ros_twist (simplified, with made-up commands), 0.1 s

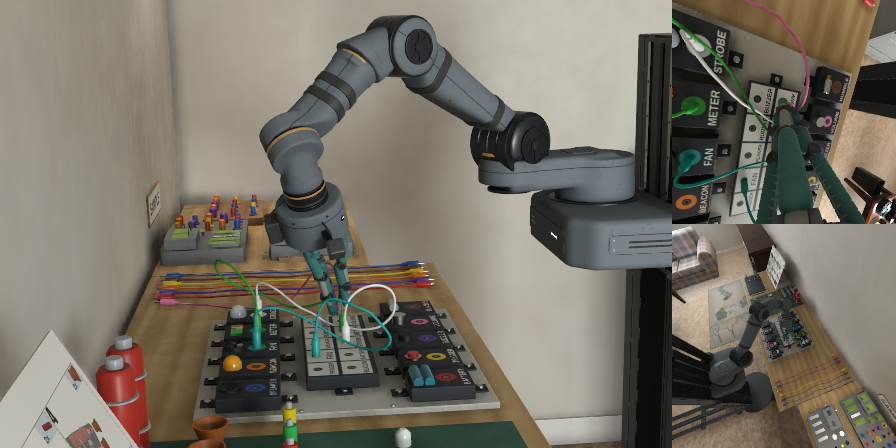R 521 152 67, -21 -37 -91, -46 -78 42, 15. Camera 596 1640 515, -5 -98 -21, -100 6 -3

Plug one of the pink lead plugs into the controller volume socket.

twist: {linear: {x: -0.005, y: -0.009, z: -0.040}, angular: {x: 0.00, y: 0.00, z: 0.00}}
gripper: {position: 0.000}
